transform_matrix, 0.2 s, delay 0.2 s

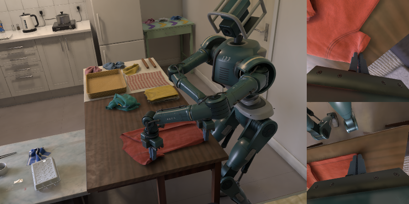R 274 170 802, 0 0 -100, 0 100 0, 3. L 575 239 816, 3 2 -100, -45 89 0, 4. Base. Camera 743 1226 1656, -17 -86 -48, -97 24 -9
right matrix: -1.000 0.002 -0.003 0.274 0.002 1.000 -0.005 0.170 0.003 -0.005 -1.000 0.802; gripper: 0.003
left matrix: -0.894 -0.447 0.034 0.575 -0.446 0.895 0.018 0.239 -0.039 0.001 -0.999 0.816; gripper: 0.004
base: 0.000 0.000 0.000

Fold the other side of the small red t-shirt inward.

right matrix: -1.000 0.003 -0.004 0.275 0.003 0.999 0.043 0.165 0.004 0.043 -0.999 0.813; gripper: 0.004
left matrix: -0.930 -0.365 0.028 0.575 -0.362 0.929 0.078 0.225 -0.055 0.062 -0.997 0.841; gripper: 0.006
